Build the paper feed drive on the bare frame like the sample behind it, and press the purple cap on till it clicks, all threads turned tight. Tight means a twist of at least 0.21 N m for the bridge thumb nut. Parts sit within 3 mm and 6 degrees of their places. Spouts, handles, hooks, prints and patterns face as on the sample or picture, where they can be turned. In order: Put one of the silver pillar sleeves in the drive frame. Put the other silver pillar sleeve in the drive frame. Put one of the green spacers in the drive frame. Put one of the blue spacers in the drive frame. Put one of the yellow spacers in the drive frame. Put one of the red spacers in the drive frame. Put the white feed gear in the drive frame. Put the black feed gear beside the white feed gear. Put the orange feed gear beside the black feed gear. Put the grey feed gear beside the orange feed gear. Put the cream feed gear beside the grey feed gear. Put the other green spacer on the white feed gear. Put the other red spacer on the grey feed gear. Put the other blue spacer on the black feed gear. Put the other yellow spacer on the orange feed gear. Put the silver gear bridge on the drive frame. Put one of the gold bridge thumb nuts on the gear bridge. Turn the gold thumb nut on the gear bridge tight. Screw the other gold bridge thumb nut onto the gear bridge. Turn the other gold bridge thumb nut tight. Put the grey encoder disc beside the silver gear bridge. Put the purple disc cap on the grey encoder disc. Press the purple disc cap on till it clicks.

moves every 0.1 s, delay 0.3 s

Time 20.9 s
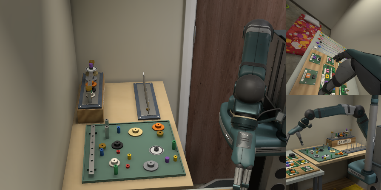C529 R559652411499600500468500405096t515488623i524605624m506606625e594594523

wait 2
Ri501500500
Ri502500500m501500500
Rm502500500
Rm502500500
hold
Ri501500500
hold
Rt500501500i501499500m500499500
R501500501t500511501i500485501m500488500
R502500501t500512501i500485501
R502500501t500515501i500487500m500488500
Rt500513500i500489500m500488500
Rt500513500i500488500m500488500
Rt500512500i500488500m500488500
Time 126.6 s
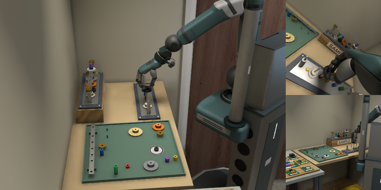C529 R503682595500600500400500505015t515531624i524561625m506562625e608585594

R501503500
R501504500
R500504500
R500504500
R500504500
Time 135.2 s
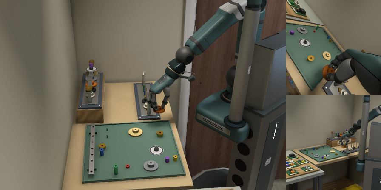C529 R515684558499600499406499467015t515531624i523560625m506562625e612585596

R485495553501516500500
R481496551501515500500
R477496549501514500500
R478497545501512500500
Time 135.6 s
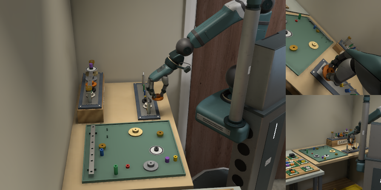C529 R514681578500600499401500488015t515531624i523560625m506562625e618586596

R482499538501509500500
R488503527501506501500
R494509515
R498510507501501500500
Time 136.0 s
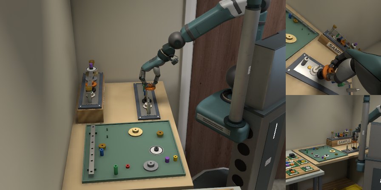C529 R506679595500600499400500506015t515531624i523560625m506562625e612585594

hold
R500501502
hold
hold
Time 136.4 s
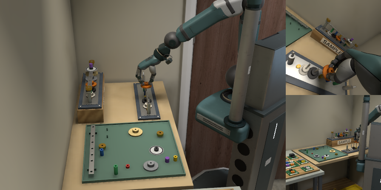C529 R502682604500600500401500513015t515531624i523560625m506562625e606585594

R500502500
R500503499
R500504499
R500504499
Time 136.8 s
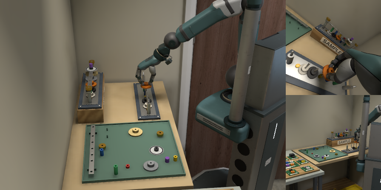C529 R502682605500600500401500513015t515531624i523560625m506562625e606585594

R500504500
R500504500
hold
hold
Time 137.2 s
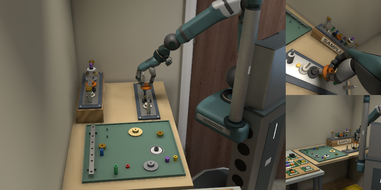C529 R502684604500600500401500513015t515531624i523560625m506562625e605585594

hold
R500505500
R500511500
R500518500
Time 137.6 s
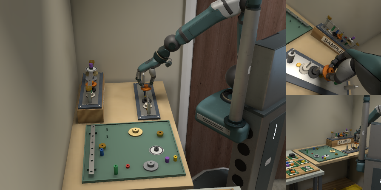C529 R502685604500600500401500513015t515531624i523560625m506562625e605585594

R501522500
R500518500
R500513500t500508498i500496499m500496499
Rt500503500i500499500m500499500
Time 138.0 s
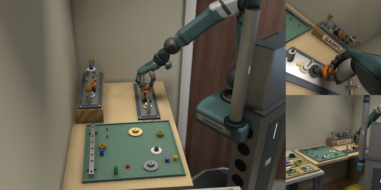C529 R502689604500600500401500513015t515531624i523560625m506562625e602585595

Rt500499500i500501500m500501500
R500500500t500497500i499503500m500503500
Rt500495500i500505500m500505500
Rt500492500i500509500m500508500
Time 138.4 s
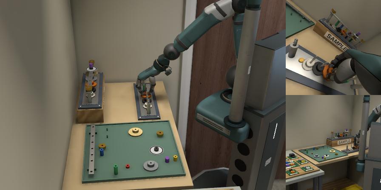C529 R502695604500600500401500513016t515531624i524560625m506562626e597585595

Rt500492500m500506500
Rt500496500
Rt500500499i500501500
Rt500502500
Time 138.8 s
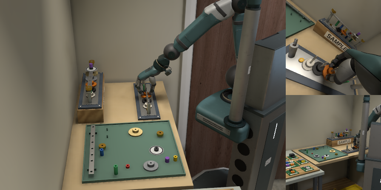C529 R502695604500600500401500513025t515526625i524566625m506567626e597585595

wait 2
R500491500
R500480499500500500500
R501469494500499500500
R501465486500496500500t500499500i500501500m500501500
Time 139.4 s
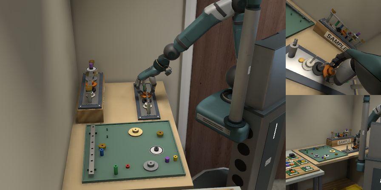C529 R502695604500600500401500513032t515523625i524570625m506571625e597585595

R501473471500492500500
R501487457500488500500
R501498448500486500500
R502503443499485500500
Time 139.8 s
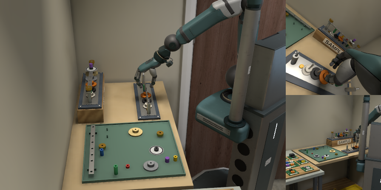C529 R502682600500600500400500509033t515523625i524570625m507571626e606585594

R502505441499485500500
R502506440499485500500
R502506439499485500500
R503506439499485500500
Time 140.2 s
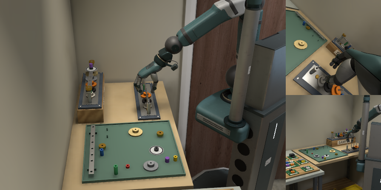C529 R503681579500600500401500489034t515522625i524571625m507572626e608585594

R503506439500485500500
R503506439499486500500
R504506439499487500500
R504505439499487500500
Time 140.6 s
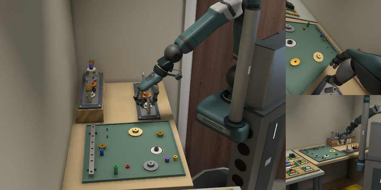C529 R503683555500600501406500467034t515522625i524571625m507572626e601585593

R503505439499488500500
R503506439499489500500
R504506440499489500500
R504506440499489500500
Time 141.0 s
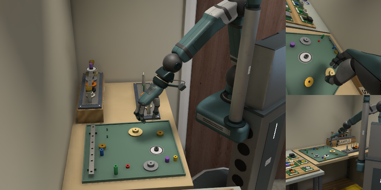C529 R503685531500600501414500450034t515522625i524571625m507572626e593586587

R504506440499490500500
R504507442499491500500
R504511450499493500500
R503515461499494500500
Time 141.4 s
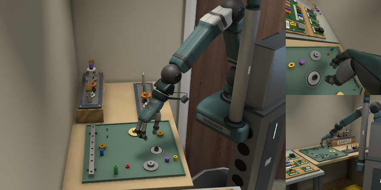C529 R504687507500600501423500437034t515522625i524571625m507572626e584589577

R502518476
R502518489
R501511496
R501504499
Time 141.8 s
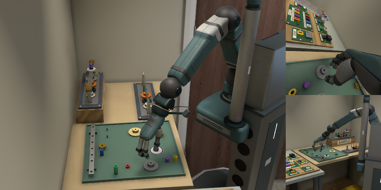C529 R505692488500600501429500429034t515522625i524571625m507572626e577595566

hold
hold
R500505500
R500510499500499500500
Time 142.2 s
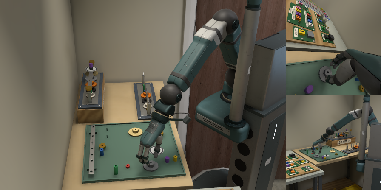C529 R505696487500600500430500429034t515522625i524571625m507572626e575597563

R501512499
R501510500
R500506501500500500500
hold
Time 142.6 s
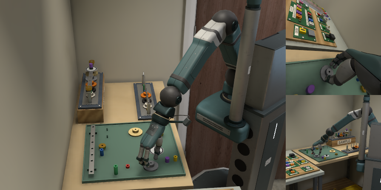C529 R505699486500600500430500429034t515522625i524571625m507572626e574597562

R500500500
Rt500506500i500495500m500495500
hold
Ri500495500m500494500
Rt500505500i500495500m500494500
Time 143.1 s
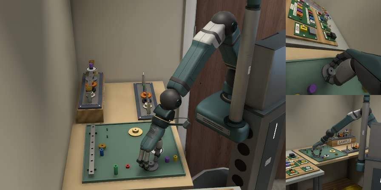C529 R505701486500600500430500429034t515522625i524571625m507572625e573598561

Rt500505500i500495500m500494500
Ri500495500m500494500
Rt500500499i500495500m500499500
Rt500502499i500499500m500498499
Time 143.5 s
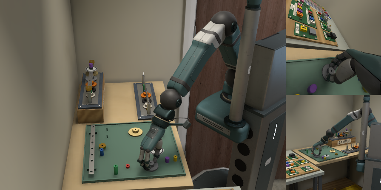C529 R505701486500600500430500429022t515528625i524565625m507565626e573598561

Rt500507498i500499499m500497498
Rt501512497i499498499m500495498
Rt501513497i499496499m500494498
Ri499496499
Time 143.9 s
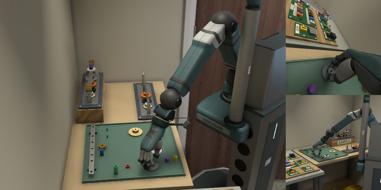C529 R505701486500600500430500429018t515529625i524561626m507563626e573598561

hold
Ri499495498
hold
R500499500
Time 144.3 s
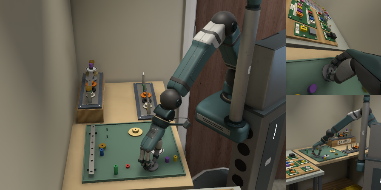C529 R505701486500600500430500429016t515531624i524561625m507562626e573598561

R499492502
R499484507500501500500
R496482519500503500500
R493484532500506500500
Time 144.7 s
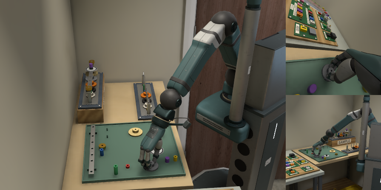C529 R505701486500600500430500429015t515531624i524561625m507562626e573598561

R490488543500508500500
R489491550500509500500
R488492553500510500500
R487492554501510500500
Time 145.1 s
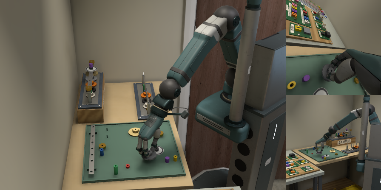C529 R503694496500600500426500433015t515531624i524561625m507562626e577594567

R487493554501511500500
R487493554501511500500
R487492554501511500500
R486492555501512500500
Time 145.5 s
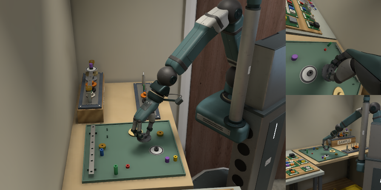C529 R499691518500600500417500444015t515531624i524561625m507562626e581590577

R486493556500513500500
R487493556500513500500
R488493556501512500500
R489492556501512500500
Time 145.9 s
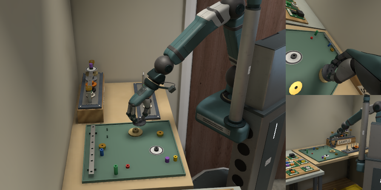C529 R494687540500600500409500460015t515531624i524561625m507562626e586587585

R492493556501513500500
R496493557501513500500
R501493557501513500500
R505493557501513500500
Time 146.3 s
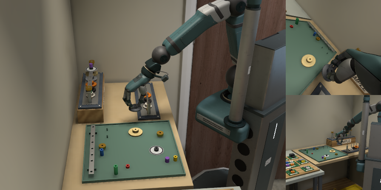C529 R490684562500600500403500477015t515531624i524561625m507562626e590586590

R510494557501513500500
R514494556501513500500
R517494555501513500500
R518494553501513500500
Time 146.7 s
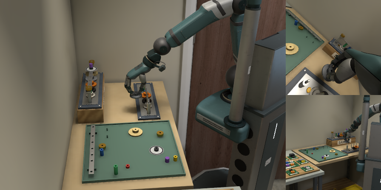C529 R491682585500600499400500496015t515531624i524561625m507562626e595585593

R516496546500512500500
R513499537500510499500
R508505525501506499500
R504510514
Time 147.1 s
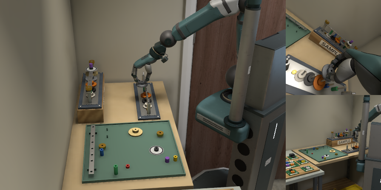C529 R498679606499600500401500515015t515531624i524561625m507562626e603585594

R501509506501501500500
hold
hold
hold
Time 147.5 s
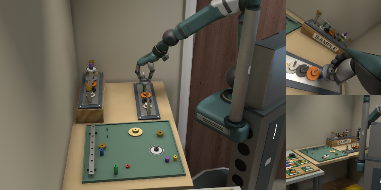C529 R501682614500600500402500522015t515531624i524561625m507562626e604585594

R501501500
R501502500i500496499m499493497
R501503500
R500503500
R500503500
